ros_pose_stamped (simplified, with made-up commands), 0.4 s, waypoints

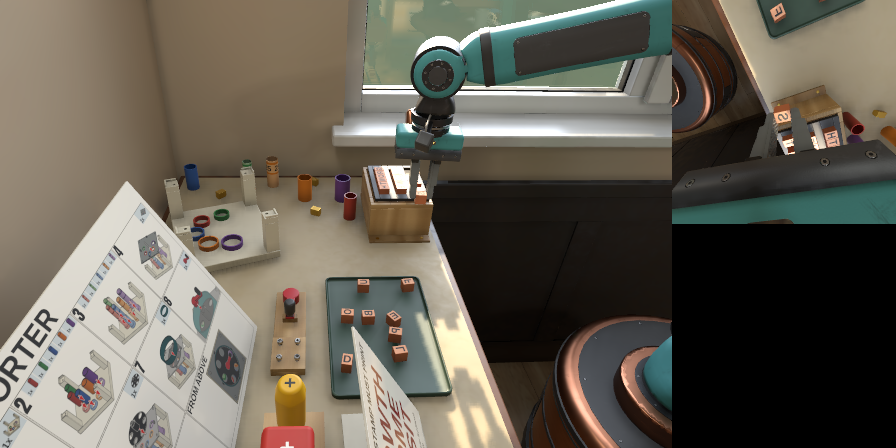R 652 -165 131, 0 1 -100, 99 -12 0, 19. Camera 871 588 572, -7 -82 -56, -100 6 3
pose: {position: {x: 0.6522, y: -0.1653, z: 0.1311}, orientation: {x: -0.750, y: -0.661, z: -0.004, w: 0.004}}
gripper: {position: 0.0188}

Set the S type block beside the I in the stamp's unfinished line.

pose: {position: {x: 0.6410, y: -0.2697, z: 0.1314}, orientation: {x: -0.716, y: -0.698, z: -0.001, w: 0.002}}
gripper: {position: 0.0000}
